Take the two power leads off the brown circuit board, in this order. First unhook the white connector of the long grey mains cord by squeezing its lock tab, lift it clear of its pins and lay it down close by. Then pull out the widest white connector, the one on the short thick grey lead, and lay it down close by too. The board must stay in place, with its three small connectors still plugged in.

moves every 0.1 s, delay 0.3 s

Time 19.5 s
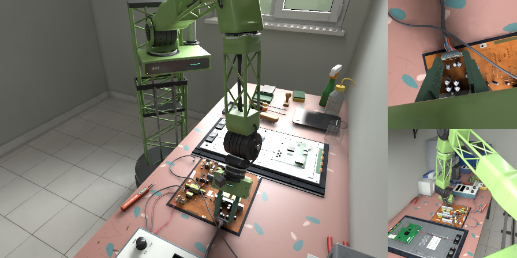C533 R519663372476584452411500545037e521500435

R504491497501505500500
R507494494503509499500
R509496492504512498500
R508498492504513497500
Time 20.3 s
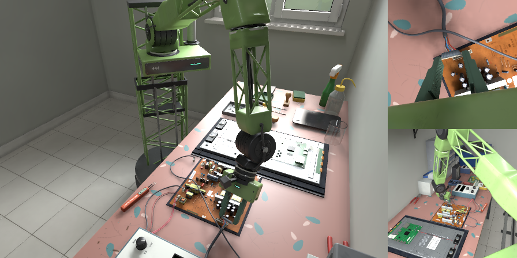C533 R524660368469588465425500566037e523499436

R511507489504517495500
R510509488504517494500
R510511488504517494500
R510510489503517494500
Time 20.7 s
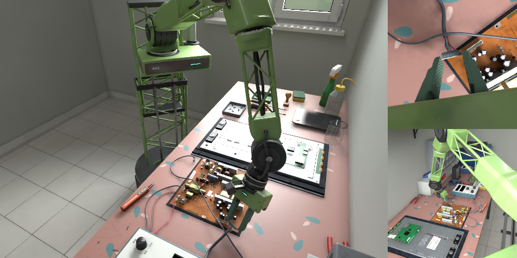C533 R529661363469593479444500583037e523504434

R509507488502517494500
R507505490501511496500
R506506493501505498500
R504507496
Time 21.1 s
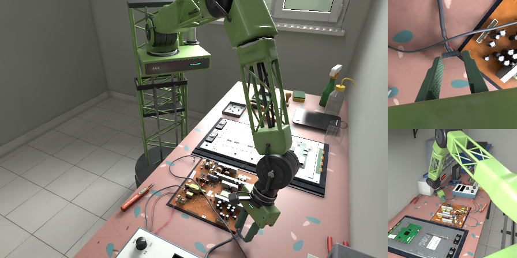C533 R532664359472595490465500594037e522512431

R502506498
R500504500
R498502501
R498501501500500499500
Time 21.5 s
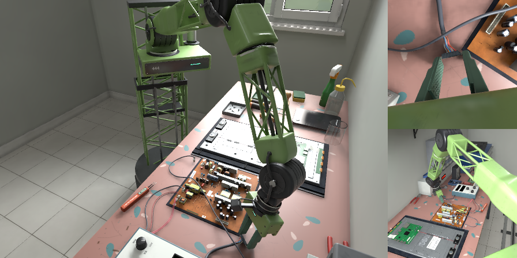C533 R534667357473596492469499595037e523517429

R499501500500500499510
hold
hold
hold
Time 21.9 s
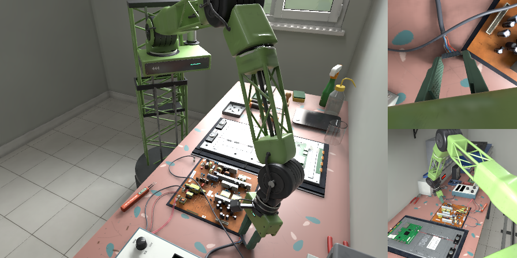C533 R534667357474596491469500595042e522516429

hold
hold
R501493503
R503482504500499501505
R503469506499494501500
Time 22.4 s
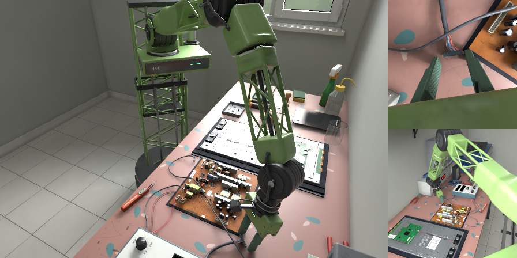C533 R534667356474596491469501595046e522516429

R501460508499489502509
R495454513499485503500
R490454516498483502503
R489462516499486502500
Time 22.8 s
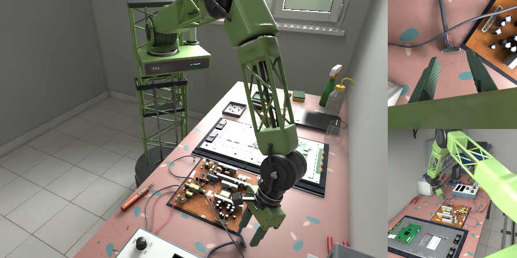C533 R535655359473596488461501592057e523504434

R491474512499491502500
R496489506500495501500
R498496502
hold
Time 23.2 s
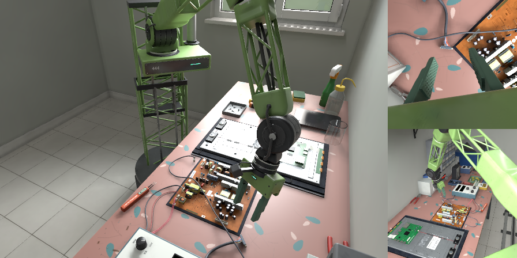C533 R531639365474595480443501582060e520486442

hold
hold
hold
hold
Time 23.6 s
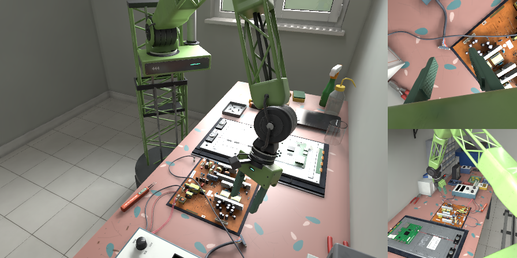C533 R530637366474594480441501581060e519485442

hold
hold
hold
hold
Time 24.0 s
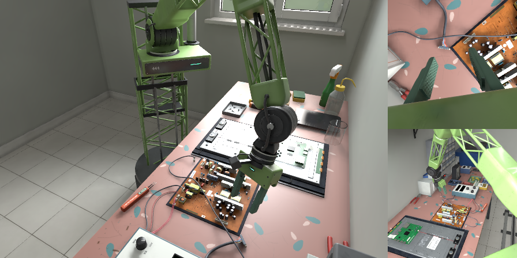C533 R530637366474594480441501581060e519485442

hold
hold
hold
hold
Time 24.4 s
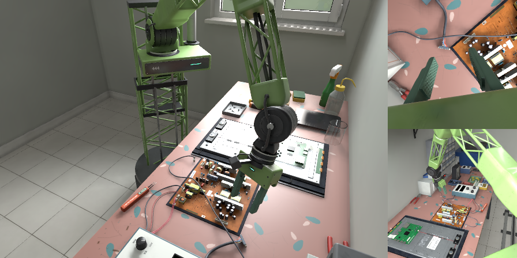C533 R530637366474594480441501581060e519485442

done
